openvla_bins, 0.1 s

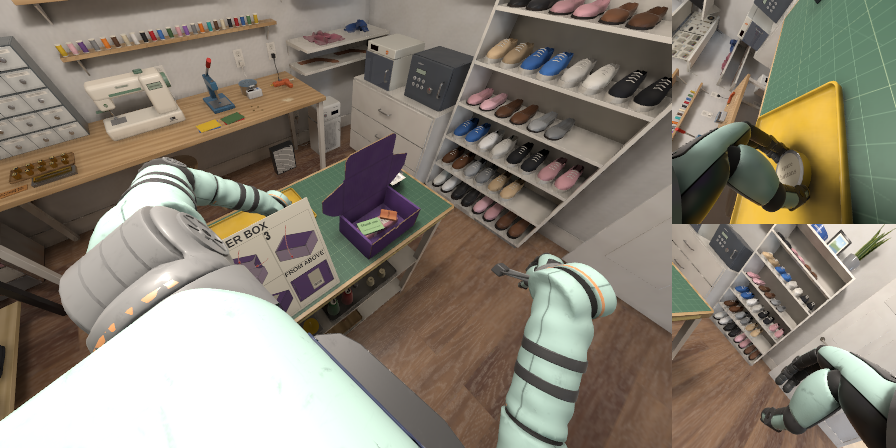R 423 117 524, 15 50 85, 72 -64 25, 30, tips 12 18 104, 18 60 105, 3 60 105. L -190 -23 900, -19 59 79, -12 78 -61, 42, tips 14 -16 104, 17 -72 108, 3 -69 106. Base. Head 41 52. Camera 712, 0 -62 -79

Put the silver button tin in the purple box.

128 128 128 128 128 128 95 128 128 128 128 128 128 128 128 128 128 128 128 128 128 128 87 128 128 128 128 128 128 128 128 128 128 128 128 128 128
